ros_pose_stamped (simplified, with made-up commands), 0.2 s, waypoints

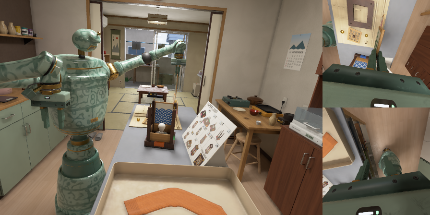R 419 -418 1120, 0 0 -100, -86 -51 0, 40. L 474 522 1233, 1 1 -100, 90 44 1, 5. Base. Camera 1032 -777 1405, -44 85 -30, 87 48 7
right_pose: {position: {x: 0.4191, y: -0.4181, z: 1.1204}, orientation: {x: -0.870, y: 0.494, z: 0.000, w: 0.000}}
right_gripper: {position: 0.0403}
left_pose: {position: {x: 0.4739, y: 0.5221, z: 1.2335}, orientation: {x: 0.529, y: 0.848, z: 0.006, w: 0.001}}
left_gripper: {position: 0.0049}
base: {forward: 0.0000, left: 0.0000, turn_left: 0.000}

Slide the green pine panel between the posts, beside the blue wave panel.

right_pose: {position: {x: 0.4194, y: -0.4182, z: 1.1202}, orientation: {x: -0.870, y: 0.494, z: 0.001, w: 0.000}}
left_pose: {position: {x: 0.4970, y: 0.4652, z: 1.2470}, orientation: {x: 0.540, y: 0.841, z: -0.002, w: 0.003}}
left_gripper: {position: 0.0000}
base: {forward: 0.0000, left: -0.0002, turn_left: 0.000}
